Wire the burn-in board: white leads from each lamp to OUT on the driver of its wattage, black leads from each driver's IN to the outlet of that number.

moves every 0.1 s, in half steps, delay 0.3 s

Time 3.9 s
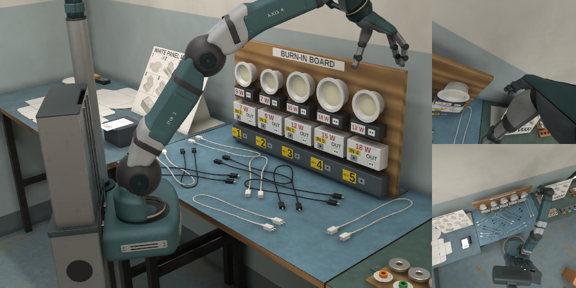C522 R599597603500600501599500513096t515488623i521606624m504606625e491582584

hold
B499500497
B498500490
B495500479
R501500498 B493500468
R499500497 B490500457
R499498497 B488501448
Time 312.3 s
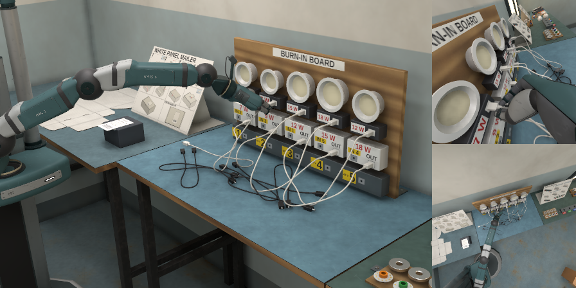C522 R536652695557548567558533426000t515536624i516559626m507544574e399621673

R493494489t499500500i499502500
R489492490500502500500i499499501
R484486481i500497500
R477478475500504500500t500501500i500498500
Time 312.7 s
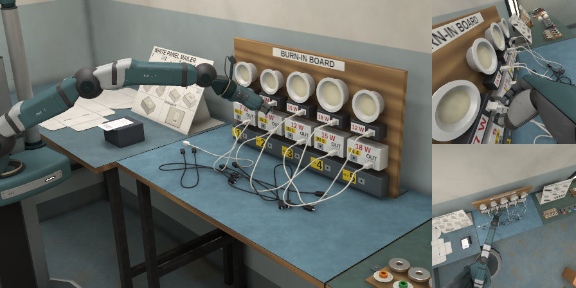C522 R535652695557548566559533426017t516525624i516569625m507544574e398619672

R469464467500504500500
R461452460500506500500
R466454464
R480476478
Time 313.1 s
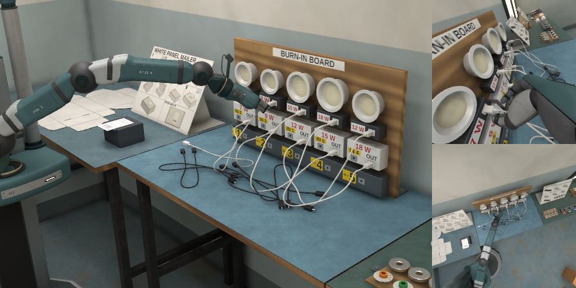C522 R532649691558548565557533425015t515526624i515568625m507544574e395613671

R496496494
hold
hold
B496500500
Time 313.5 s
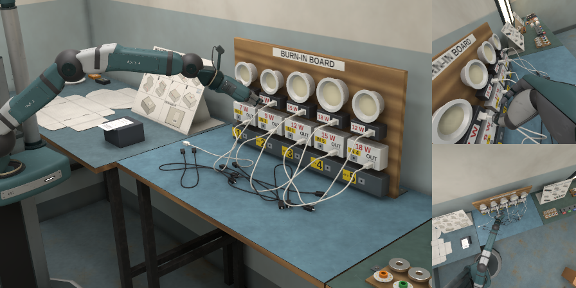C522 R526641685560548564555532423015t515526624i515568625m507544574e389604668

B483500500
B467500501
B455500501
B452500501
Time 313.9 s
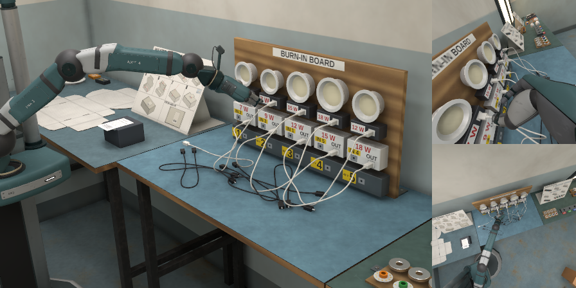C522 R526641685560548564555533423015t515526624i515568625m507544574e388604669

B458500500
B472500500
hold
hold
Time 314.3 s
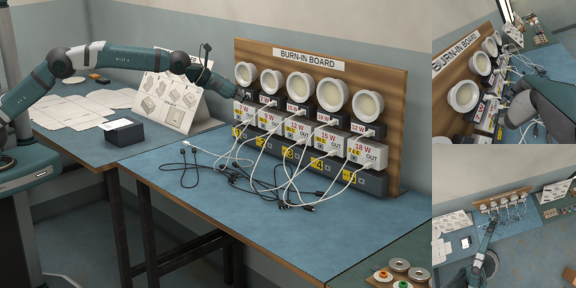C522 R515641697560548564555533423015t515526624i515568625m507544574e377604680

hold
hold
hold
hold
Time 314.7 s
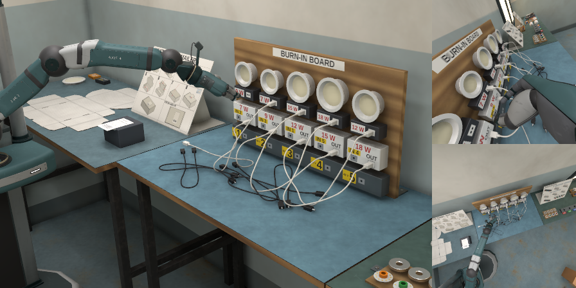C522 R510642702560548564555533423015t515526624i515568625m507544574e372604685

hold
hold
R473522526471476502500
R448544553443452504500
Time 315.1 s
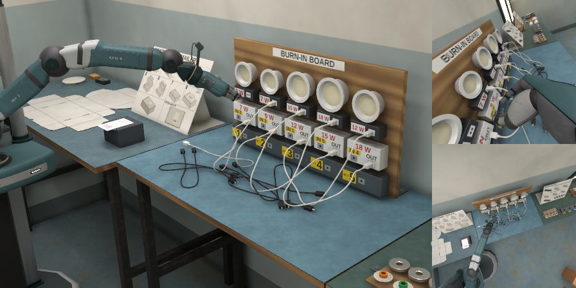C522 R510642702560548564555533423015t515526624i515568625m507544574e372604685

R434554567430438504500
R434554567433436503500
R436556570433434503500
R435554572435434502500
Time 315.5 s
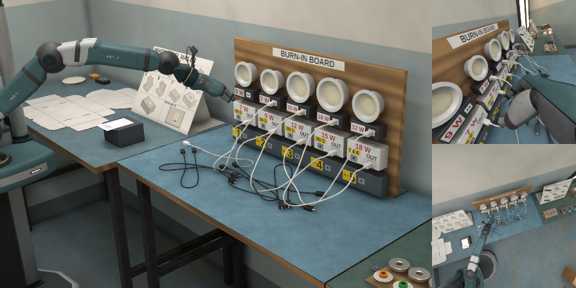C522 R504646707549561562567519428015t515526624i515568625m507544574e370602686

R435556572436432500500
R435556572437430498500
R434556574439428497500
R432558573439428497500
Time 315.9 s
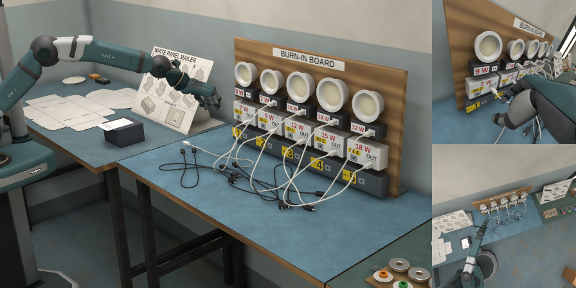C522 R488661721522589539595490469015t515526624i515568625m507544574e365597691

R431558572442428496500
R431558570445426494500
R431558570446426491500
R436554564450428490500
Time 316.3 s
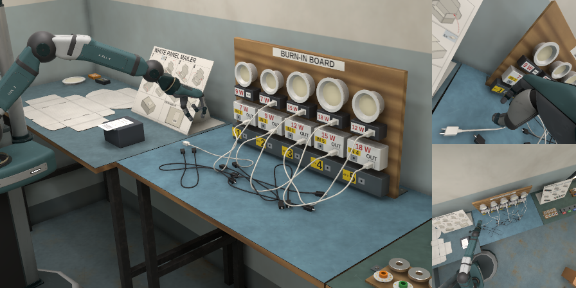C522 R474673734513599505596486525015t515526624i515568625m507544574e361595696

R457534542468454495500
R482512519487482500500
hold
R499500502
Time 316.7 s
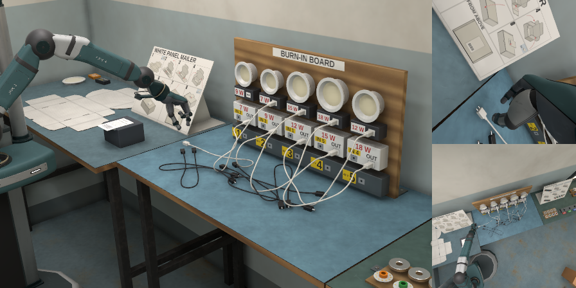C522 R462684745525594478570498572015t515526624i515568625m507544574e358594702

hold
hold
hold
R507524492500502500500
R514548484
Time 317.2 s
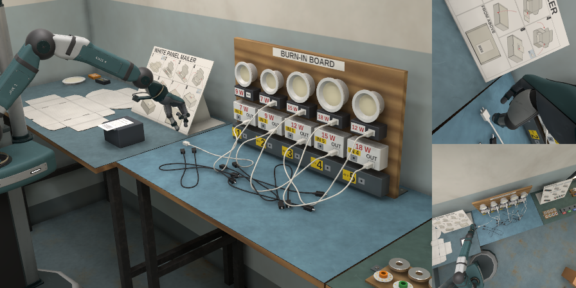C522 R461685746525594477567500574015t515526624i515568625m507544574e358595703

R515558482500504500500
R511548487
R507540492
R504534495
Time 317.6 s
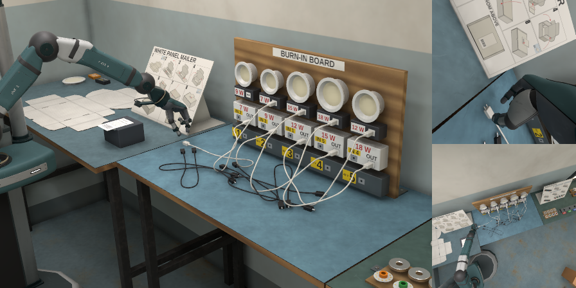C522 R463691744525594476568500573015t515526624i515568625m507544574e360597704

R501520496
hold
hold
hold
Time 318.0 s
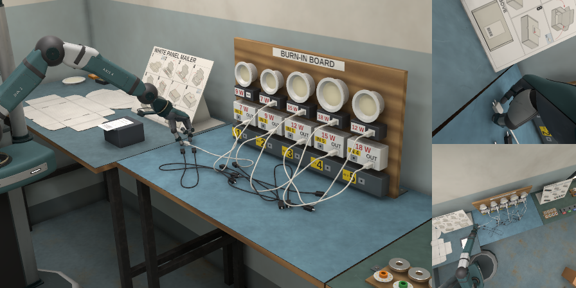C522 R464699743524594476569500572015t515526624i515568625m507544574e364600704

hold
hold
Rt500499500
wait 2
Rt500504500i500496500
hold
Ri500496500
Rt500504500i500496500
Rt500504500i500496500
Rt500504500i500495500
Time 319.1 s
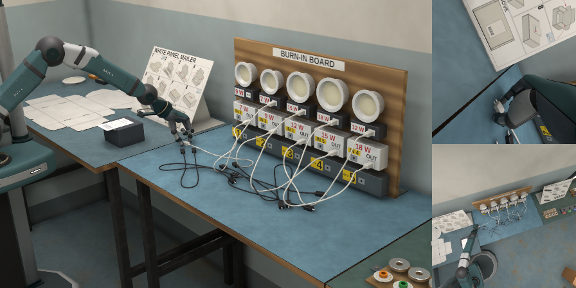C522 R464699743525594476569500572011t515528624i515566625m507544574e365601704

Rt500504500i500495500
R500502500t500499500i501494500
Rt501503499i501496499m500500499
Rt501507498i501493497m500500497
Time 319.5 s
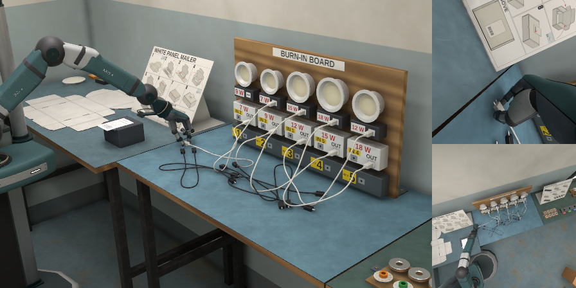C522 R464699743525594476569500572006t515532624i515563626m507544574e365601704

R501502498507510505500
R503500497517526513500t500509498i501493498m500500497
R506500496525538518500t501508498m500500497
R506500496527542519500t502505499i501495499m500500497
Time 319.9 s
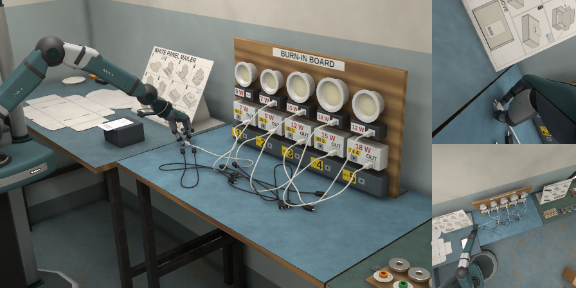C522 R464699743525594476569500572005t515532624i515560626m507544574e365601704

R504500495528542517500t502506499i501494499m500500497
R504500495529544515500m500500497
R503502492529544513500t503508498i501493498m500500497
R501502492530544511500m500500497
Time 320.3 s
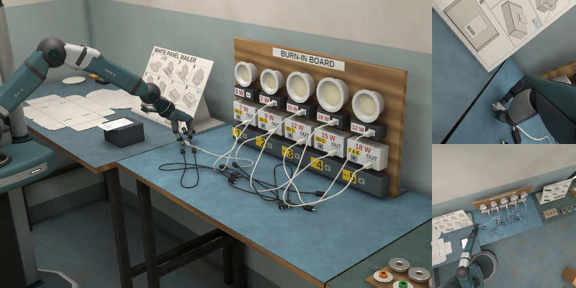C522 R464699743510599487584499554003t514534624i516560625m507544570e366602704

R501502492531544507500t503507498
R501502492533544504500
R498502493533542502500
R498504493534542500500
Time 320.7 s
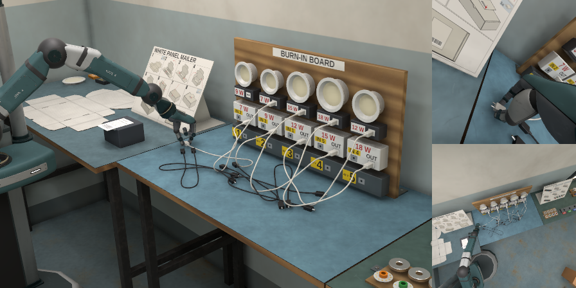C522 R464699742499600506597499526003t514534624i516560626m507544566e366602703

R496504492537540499500
R496506492538538495500
R496506492540536491500
R496506492540534489500
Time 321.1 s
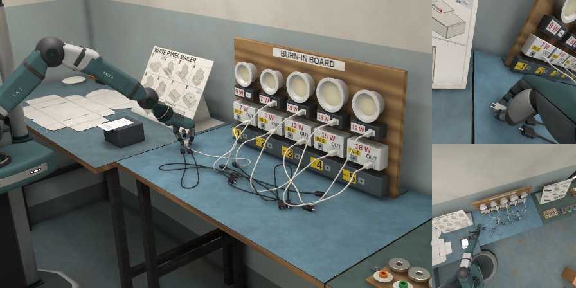C522 R464699742503595530600499495003t515534624i516560626m507544565e365600701

R498508493542532486500
R498508493543528482500
R498510493544526480500
R498510493545522476500
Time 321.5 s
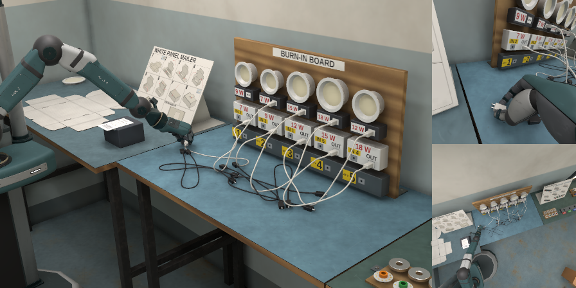C522 R464699741518583552595499469003t516534624i516560626m507544565e364599700

R500510494544520474500
R501510492545516472500
R500510494536512477500
hold
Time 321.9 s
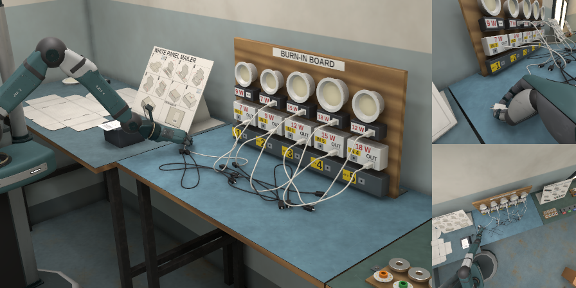C522 R465700741539560570587500451003t516534624i516560626m507544565e367601700

hold
R500500500501500498500
hold
hold
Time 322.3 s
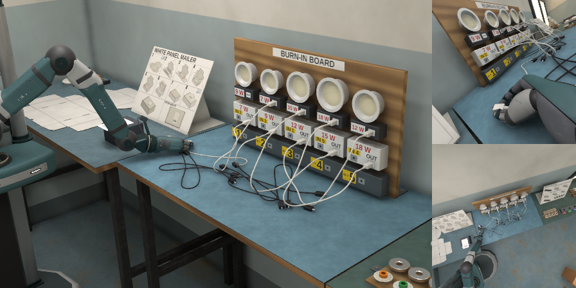C522 R466700740552536577583500444003t517534624i516560626m507544565e372608702

Rt500512496i502488496
R500498500t501518494i503482493
R493478495t501519494i503481493m500501499
R485454490
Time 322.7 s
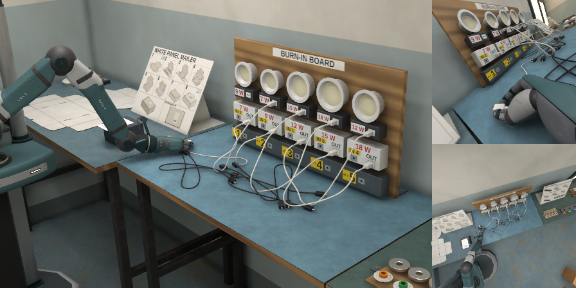C522 R466700740552536577583500444003t517534624i516560626m507544565e372608702

R480438486500502500500t500513496i501487496m500501498
R481440487t500508497i501491497
R488462491i501491497
hold
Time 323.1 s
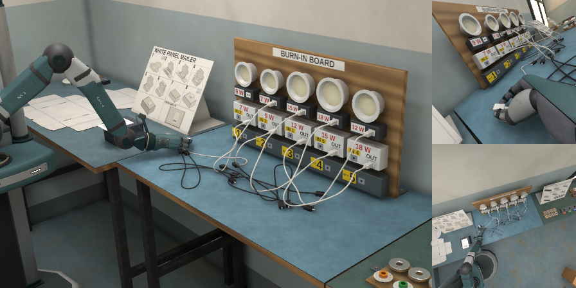C522 R464696739552536577583500444003t516535624i517560626m507545564e369604700

hold
hold
hold
hold
